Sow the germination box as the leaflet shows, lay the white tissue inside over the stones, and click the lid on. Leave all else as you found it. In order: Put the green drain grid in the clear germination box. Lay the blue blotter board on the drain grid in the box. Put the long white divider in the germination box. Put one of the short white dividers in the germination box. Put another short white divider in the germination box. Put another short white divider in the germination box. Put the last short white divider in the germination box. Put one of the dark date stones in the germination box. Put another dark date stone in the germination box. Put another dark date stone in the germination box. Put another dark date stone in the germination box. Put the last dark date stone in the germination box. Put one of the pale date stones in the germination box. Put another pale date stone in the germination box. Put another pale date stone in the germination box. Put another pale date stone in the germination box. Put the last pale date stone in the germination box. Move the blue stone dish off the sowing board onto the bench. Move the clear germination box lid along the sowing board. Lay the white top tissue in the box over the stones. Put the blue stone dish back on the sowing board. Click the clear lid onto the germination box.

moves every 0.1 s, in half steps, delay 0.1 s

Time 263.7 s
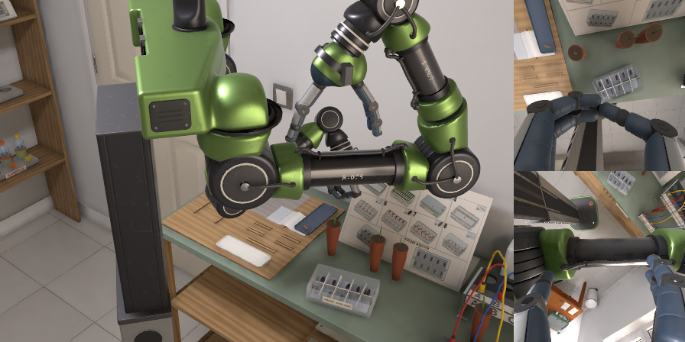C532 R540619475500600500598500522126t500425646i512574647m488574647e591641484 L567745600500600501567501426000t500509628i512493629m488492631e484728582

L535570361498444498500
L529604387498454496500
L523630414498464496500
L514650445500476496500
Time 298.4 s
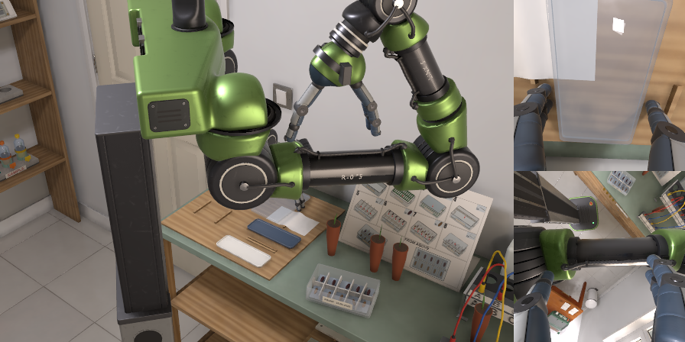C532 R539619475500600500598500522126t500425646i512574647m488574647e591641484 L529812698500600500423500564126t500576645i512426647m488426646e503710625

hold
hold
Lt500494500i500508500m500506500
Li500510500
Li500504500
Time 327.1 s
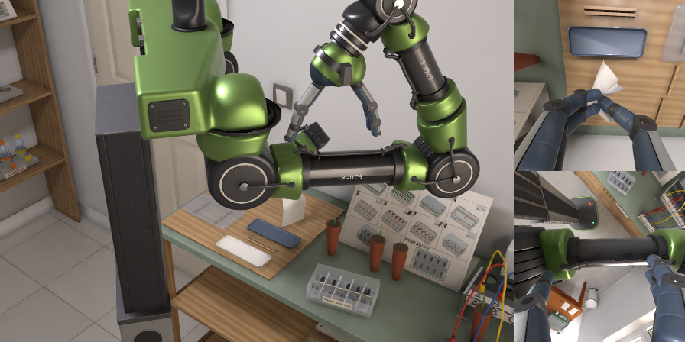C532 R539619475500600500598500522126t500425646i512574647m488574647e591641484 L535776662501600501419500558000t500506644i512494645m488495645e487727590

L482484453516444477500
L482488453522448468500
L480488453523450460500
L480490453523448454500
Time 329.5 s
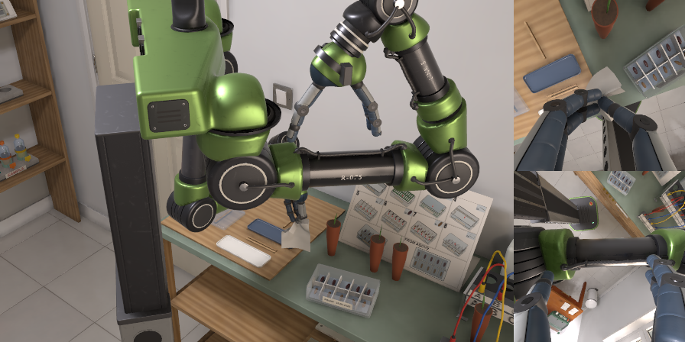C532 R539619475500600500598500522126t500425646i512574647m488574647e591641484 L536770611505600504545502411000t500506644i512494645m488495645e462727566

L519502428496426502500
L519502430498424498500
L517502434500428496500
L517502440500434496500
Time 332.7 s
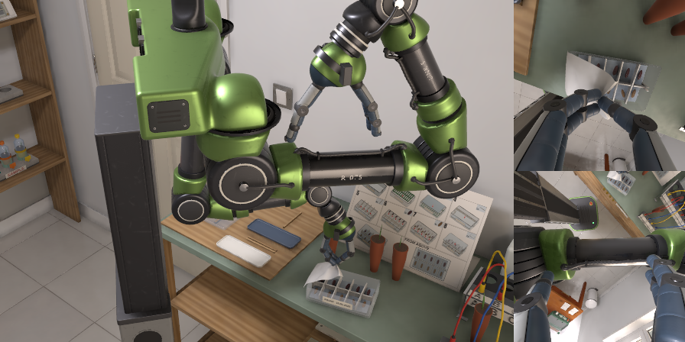C532 R539619475500600500598500522126t500425646i512574647m488574647e591641484 L565785580500600500595500468000t500506644i512494645m488495645e462728576

L548542478
L545546481
L537548483
L533548485
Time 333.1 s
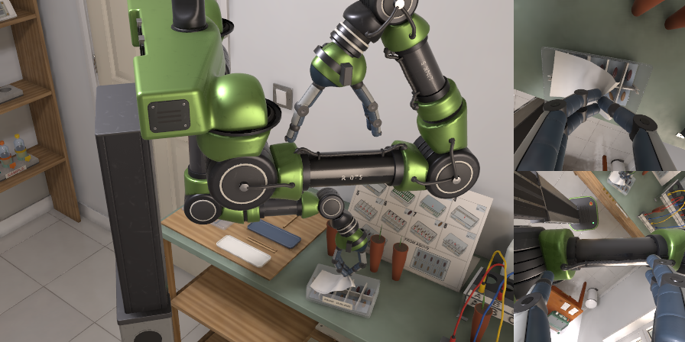C532 R539619475500600500598500522126t500425646i512574647m488574647e591641484 L573793577500600500595500468000t500506644i512494645m488495645e470728577

L527548488
L523548488
L519546490
L515540493
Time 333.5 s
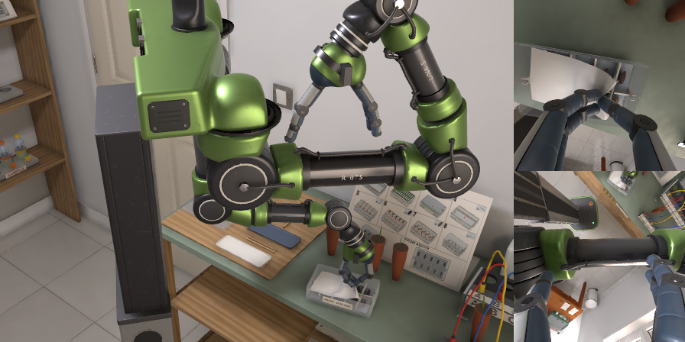C532 R539619475500600500598500522126t500425646i512574647m488574647e591641484 L577800575500600500595500468000t500506644i512494645m488495645e475728577

L508526495
hold
hold
L498500500
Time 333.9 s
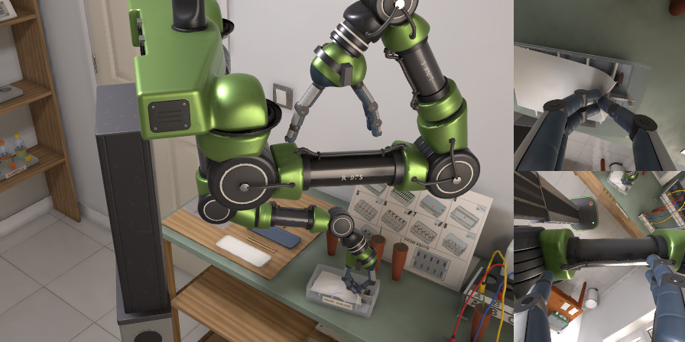C532 R539619475500600500598500522126t500425646i512574647m488574647e591641484 L579805574500600500595500468000t500506644i512494645m488495645e478728578

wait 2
L502502498500494500500
L506504496500490500500
L506504496
hold
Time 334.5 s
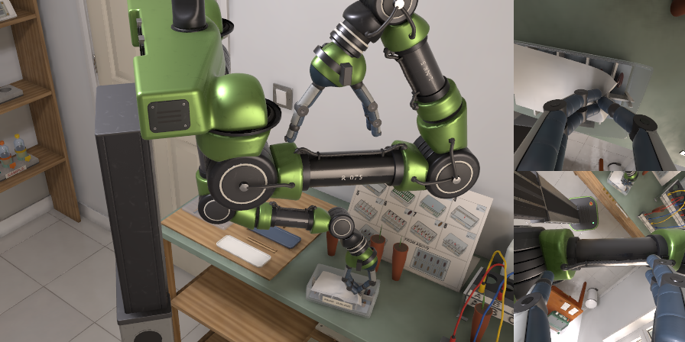C532 R539619475500600500598500522126t500425646i512574647m488574647e591641484 L579805574500600500596500471000t500506644i512494645m488495645e479728577

hold
hold
Lt500509501i500489502m500489502
hold
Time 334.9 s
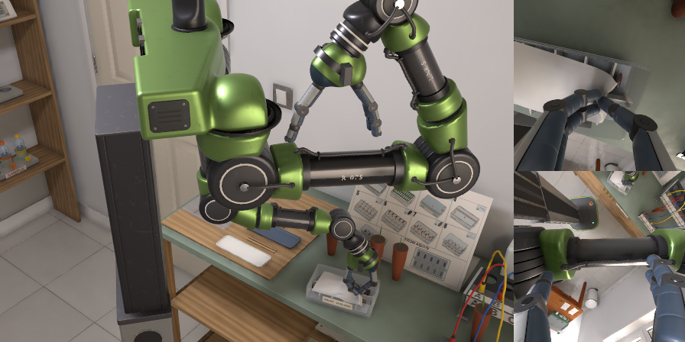C532 R539619475500600500598500522126t500425646i512574647m488574647e591641484 L580805574500600500596500472000t500506644i512494645m488495645e479728577

hold
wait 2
Lt500501500
hold
hold
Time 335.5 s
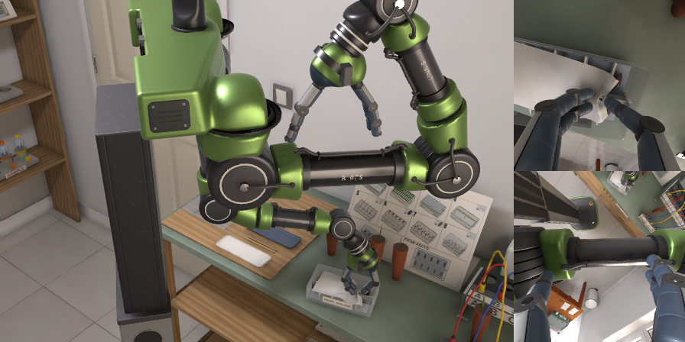C532 R539619475500600500598500522126t500425646i512574647m488574647e591641484 L580805574500600500596500472015t500516645i512484647m488484647e479728577

hold
L498482500
L498462500
L494438502
L486422505
L477412508
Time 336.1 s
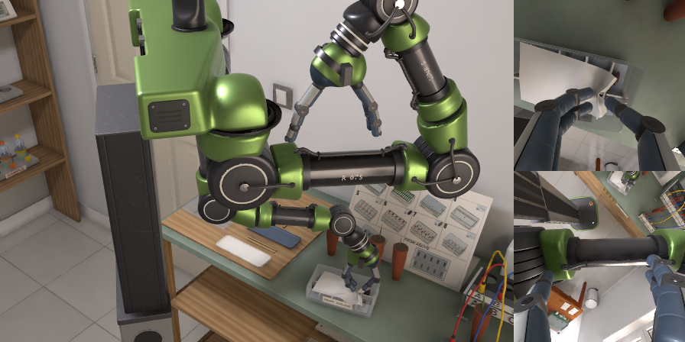C532 R539619475500600500598500522126t500425646i512574647m488574647e591641484 L580801574500600500596500472015t500516645i512484647m488484647e478728577

L471410510
L471422510
L477440510
L485464507
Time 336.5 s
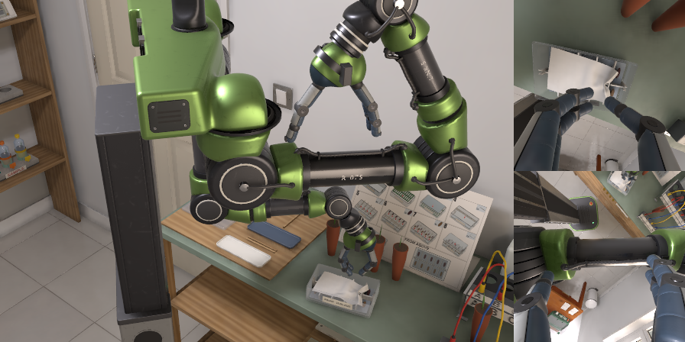C532 R539619475500600500598500522126t500425646i512574647m488574647e591641484 L576785576501600500596499472015t500516645i512483647m488484647e471728577

L492482503
hold
hold
hold
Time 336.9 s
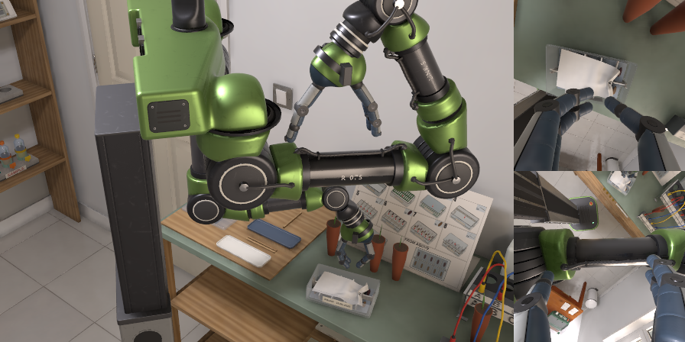C532 R539619475500600500598500522126t500425646i512574647m488574647e591641484 L574782576500600500596500472015t500516645i512483647m488484647e471728577

hold
L510510495
L521522488
L535534481
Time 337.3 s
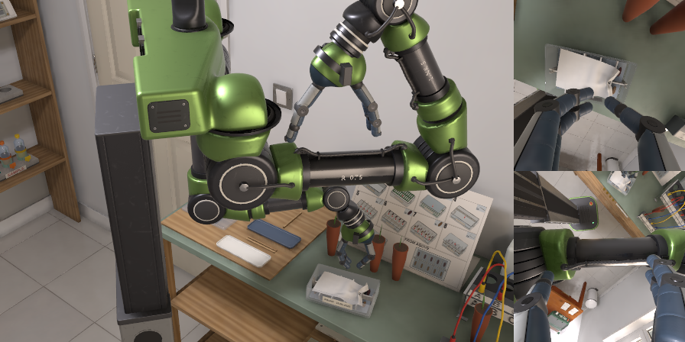C532 R539619475500600500598500522126t500425646i512574647m488574647e591641484 L575783576500600500596500472015t500516645i512483647m488484647e471728577

L540540479
L540538479
L533534481
L521520488
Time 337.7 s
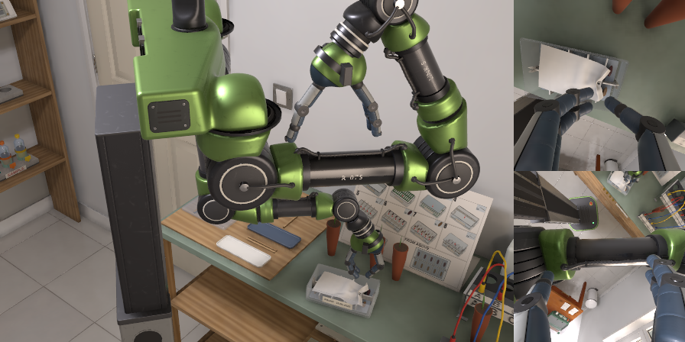C532 R539619475500600500598500522126t500425646i512574647m488574647e591641484 L583790572500600500596500472015t500516645i512483647m488484647e479728577

hold
hold
hold
hold
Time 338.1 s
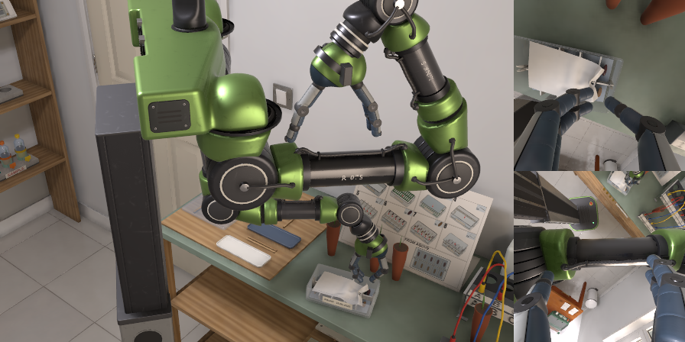C532 R539619475500600500598500522126t500425646i512574647m488574647e591641484 L584791572500600500596500472015t500516645i512483647m488484647e481728577

L498500500
L490504503500502500500t500509500i500493500m500492500
L479512510500504500500t500511500i500490500m500490500
L463520517500508500500
L454524522500510500500
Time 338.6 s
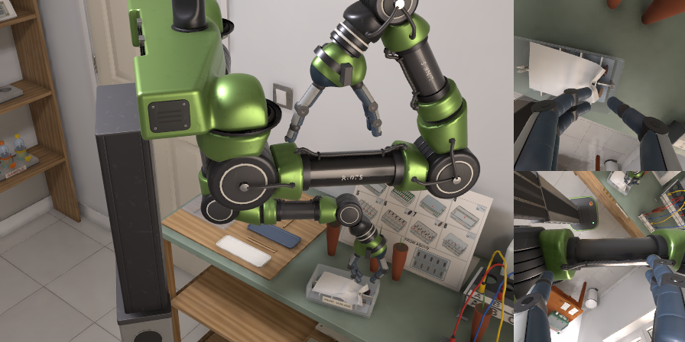C532 R539619475500600500598500522126t500425646i512574647m488574647e591641484 L583792572500600500596500471026t500522645i512479647m488479647e480728577

L448528524500512500500
L448530526500512500500
L454536524500512500500
L465540517
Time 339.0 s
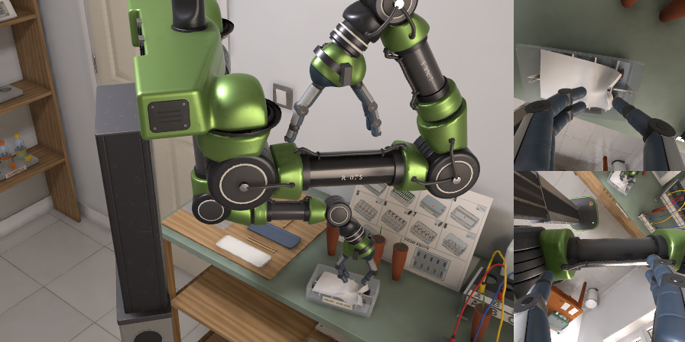C532 R539619475500600500598500522126t500425646i512574647m488574647e591641484 L575796576500600500594500465036t500527645i512474647m488474647e473728577

L477542510500506500500
L488538505
L494532502
L498522500
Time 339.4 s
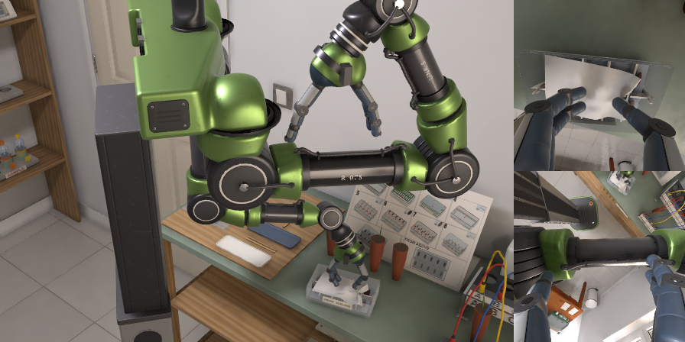C532 R539619475500600500598500522126t500425646i512574647m488574647e591641484 L571804578500600500592500461036t500527645i512474647m488474647e471728577

L498514500
hold
hold
hold
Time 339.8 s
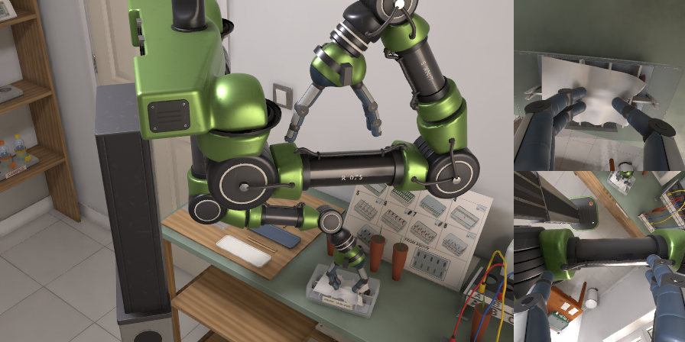C532 R539619475500600500598500522126t500425646i512574647m488574647e591641484 L571806578500600500592500461035t500526645i512474647m488474647e471728577

hold
Lt500501501
Lt500508501
Lt500509502
Lt500510502
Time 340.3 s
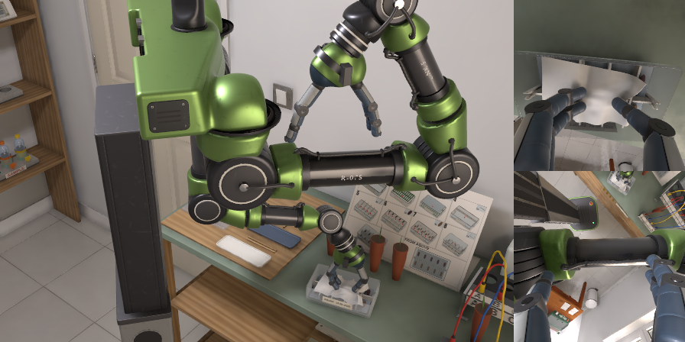C532 R539619475500600500598500522126t500425646i512574647m488574647e591641484 L571806578500600500592500461035t500527645i512474647m488474647e471728577

Lt500510501
hold
hold
Lt500506500i500499500
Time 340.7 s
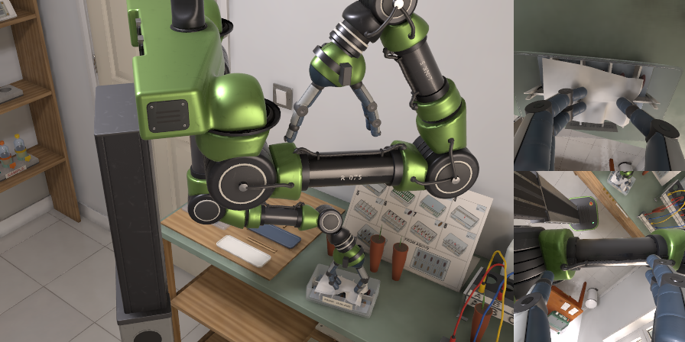C532 R539619475500600500598500522126t500425646i512574647m488574647e591641484 L571806578501600500592499461043t500535646i512475647m488475646e471728577

Lt500506499
Lt500505499
hold
Lt500506499
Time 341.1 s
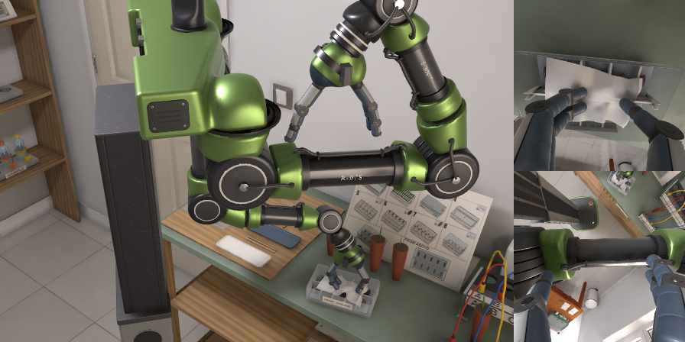C532 R539619475500600500598500522126t500425646i512574647m488574647e591641484 L571806578500600500592499461045t500538645i512475646m488476646e471728577

Lt500507499
Lt500507500
Lt500503500
Lt500500501
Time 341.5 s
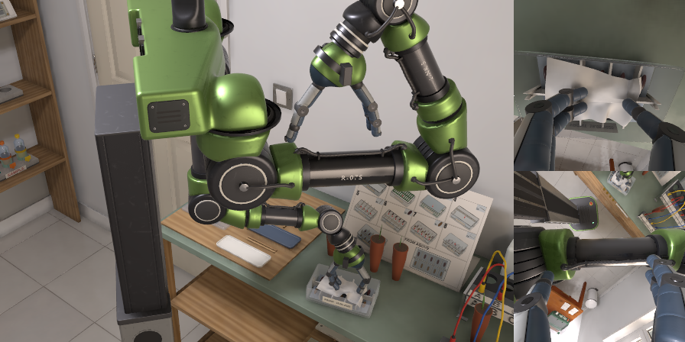C532 R539619475500600500598500522126t500425646i512574647m488574647e591641484 L571806578500600500592500461050t500543645i512476646m488476646e471728577

L498498498
L496484498
L494466498
L484444499
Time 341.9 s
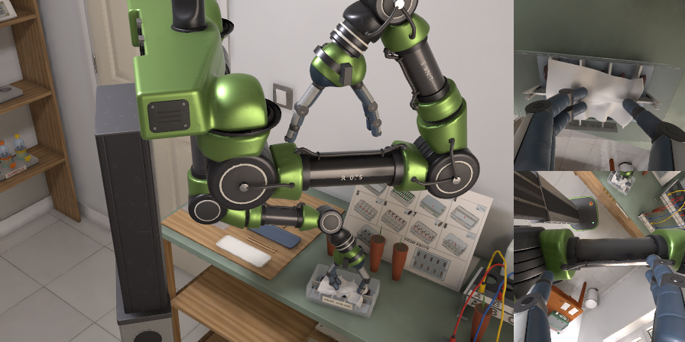C532 R539619475500600500598500522126t500425646i512574647m488574647e591641484 L571806578500600500592500461049t500542645i512475646m488475646e471728577

L476430498
L466428497
L464438497
L472458498
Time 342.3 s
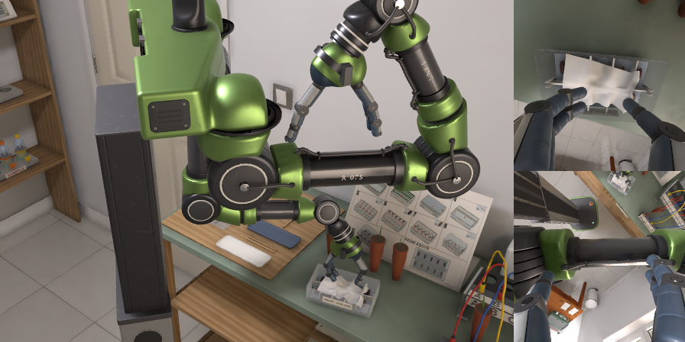C532 R539619475500600500598500522126t500425646i512574647m488574647e591641484 L568796578500600500592500461051t500542645i512474647m488474647e466728577

hold
hold
hold
hold
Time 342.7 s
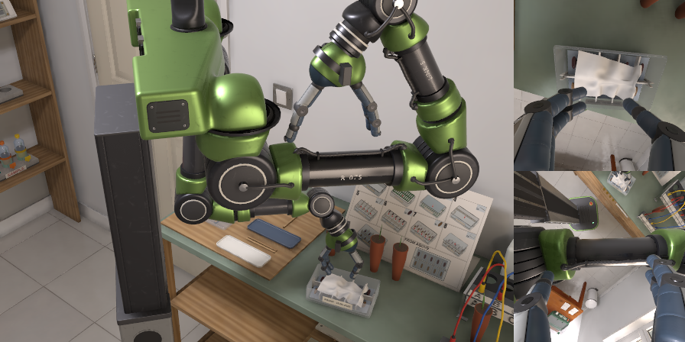C532 R539619475500600500598500522126t500425646i512574647m488574647e591641484 L564791578500600500592500461051t500542645i512474647m488474647e462728576

hold
L495516512500500496500
L494534527497500492500
L493554539497500490500
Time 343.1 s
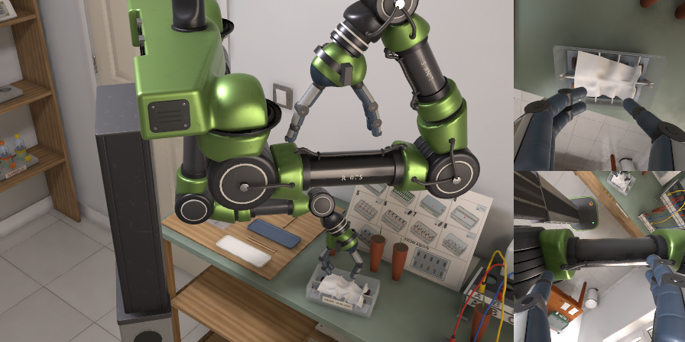C532 R539619475500600500598500522126t500425646i512574647m488574647e591641484 L565791578500600500592500461051t500542645i512474647m488474647e462728576

L493562541495500488500
L494558529
L497548514
L498534504
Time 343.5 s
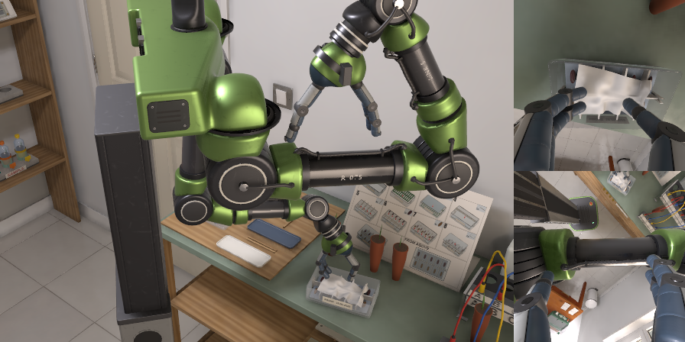C532 R539619475500600500598500522126t500425646i512574647m488574647e591641484 L564801584506600497592494461051t500542645i512474647m488474647e462728575

L498524500
hold
L498506500
hold
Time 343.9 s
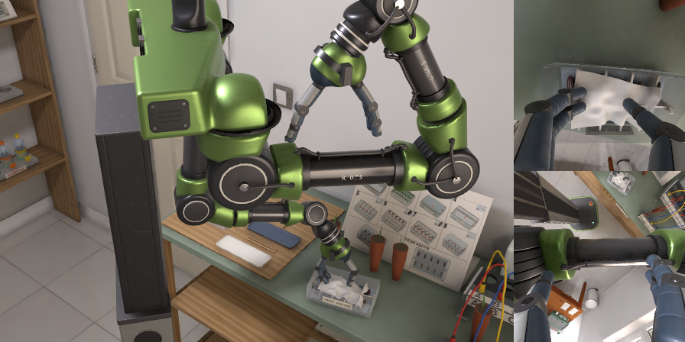C532 R539619475500600500598500522126t500425646i512574647m488574647e591641484 L564805584506600497592493461051t500542645i512474647m488474647e463728575

hold
hold
L494500500
L492500503
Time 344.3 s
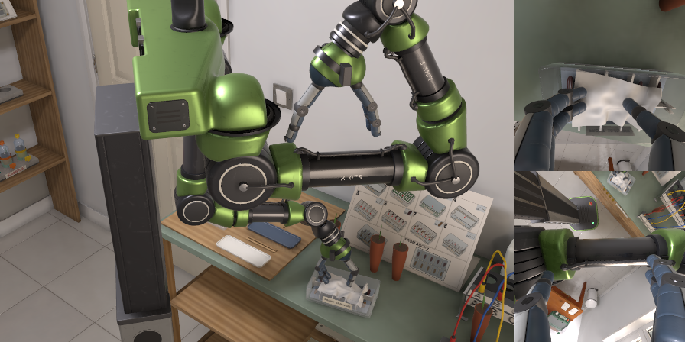C532 R539619475500600500598500522126t500425646i512574647m488574647e591641484 L564806584506600497592493461050t500542645i512474647m488475646e463728575

L488500503
L488500503
L488500503
L488500503
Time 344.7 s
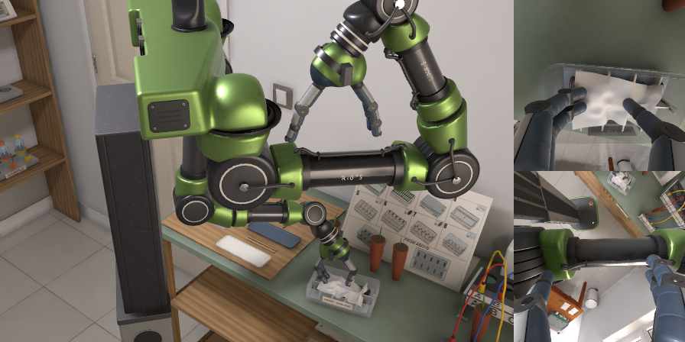C532 R539619475500600500598500522126t500425646i512574647m488574647e591641484 L563806585506600497592493461050t500542645i512474646m488475646e462728575

L488502503
L488502503
L490502503
hold
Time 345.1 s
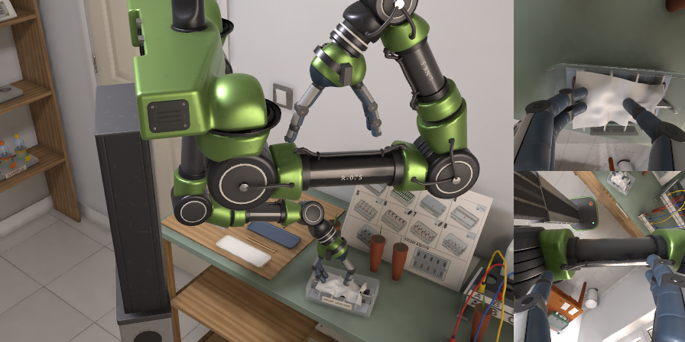C532 R539619475500600500598500522126t500425646i512574647m488574647e591641484 L561806585506600497592493461049t500542645i512476646m488476646e461727574

hold
hold
hold
L494500500
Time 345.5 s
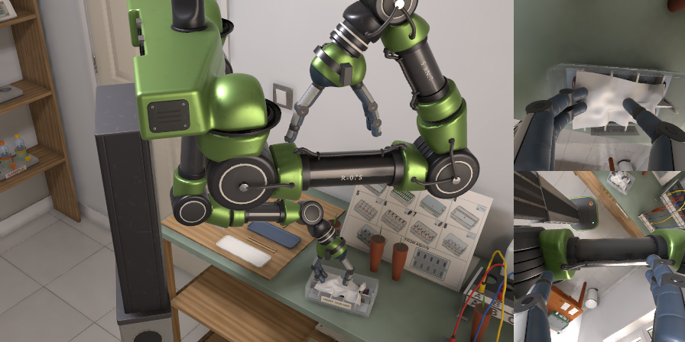C532 R539619475500600500598500522126t500425646i512574647m488574647e591641484 L561806586506600497592493461049t500542645i512476646m488476646e460727574

L490500503
L488500503
L490500503
L490500503
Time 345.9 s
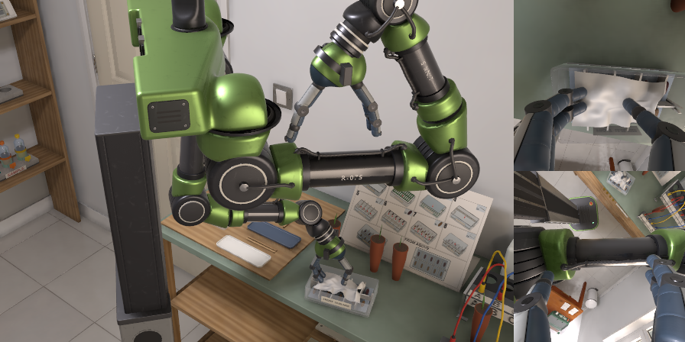C532 R539619475500600500598500522126t500425646i512574647m488574647e591641484 L560806586506600497592493461050t500542645i512475646m488475646e459727574

L492500503
hold
L496500500
hold
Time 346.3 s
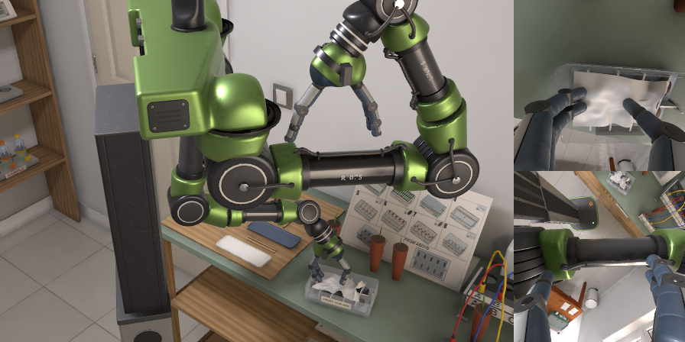C532 R539619475500600500598500522126t500425646i512574647m488574647e591641484 L559806586506600497592493461050t500542645i512474647m488475646e459727573

hold
L498484500
L500468498
L510448493
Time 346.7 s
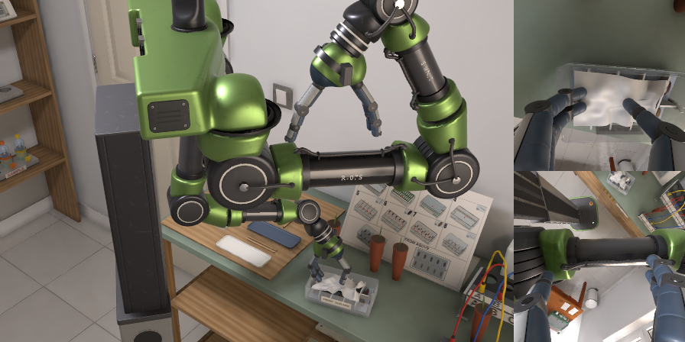C532 R539619475500600500598500522126t500425646i512574647m488574647e591641484 L559805586506600497592493461050t500542645i512474647m488475647e458727573

L523440482502500502500
L546450468
L567464455502500504500
L582478446502498506500
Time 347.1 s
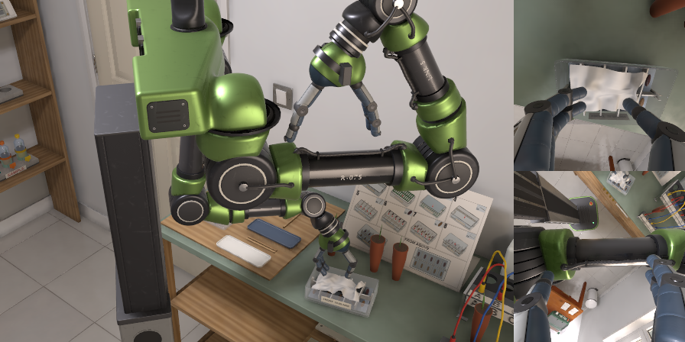C532 R539619475500600500598500522126t500425646i512574647m488574647e591641484 L563796583506600498592494461051t500542645i512474647m488474647e459727574

L586486441
L586488439500500506500
L584490441500500506500
L572490450
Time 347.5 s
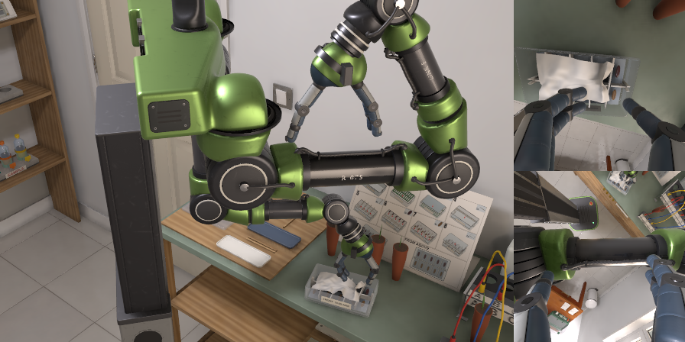C532 R539619475500600500598500522126t500425646i512574647m488574647e591641484 L578794574502600499592498462051t500542645i512474647m488474647e472728577

L555492460502500504500
L532494475
hold
hold
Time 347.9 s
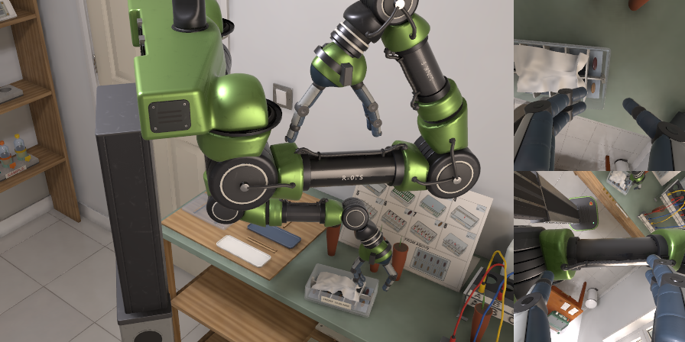C532 R539619475500600500598500522126t500425646i512574647m488574647e591641484 L587793567499600501592501461051t500542645i512474647m488474647e485728577

hold
L498498500
hold
L488500505
L471504516500500504500
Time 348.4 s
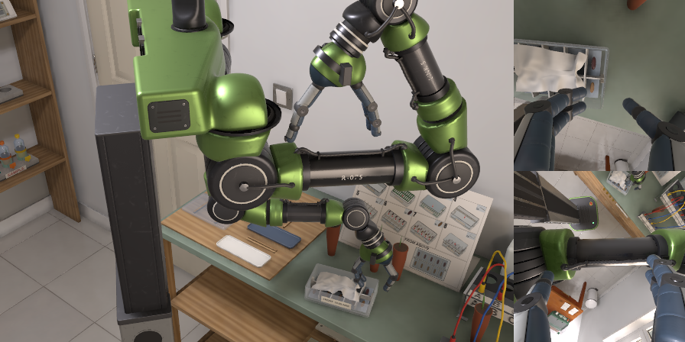C532 R539619475500600500598500522126t500425646i512574647m488574647e591641484 L587793567500600501592501462051t500542645i512474647m488474647e485728577

L450510530502500506500
L431512541505500510500
L417516548505500512500
L412516551505498514500
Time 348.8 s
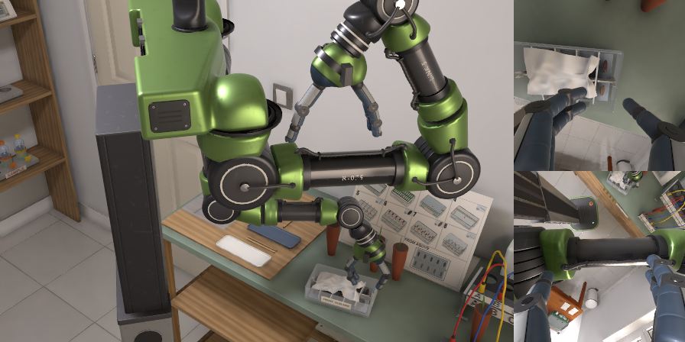C532 R539619475500600500598500522126t500425646i512574647m488574647e591641484 L581794571497600502592503461051t500542645i512474647m488474647e480728577

L419524546505498512500
L437532539505498510500
L456540525
L475542514
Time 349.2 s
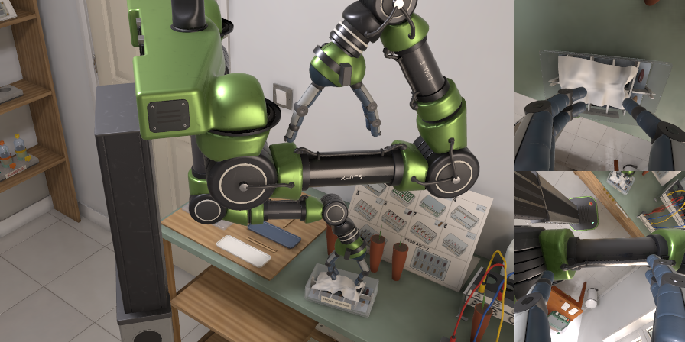C532 R539619475500600500598500522126t500425646i512574647m488574647e591641484 L568798579490599504592510463051t500542645i512474647m488474647e471728577

L490536505
L496526502
L498516500
hold
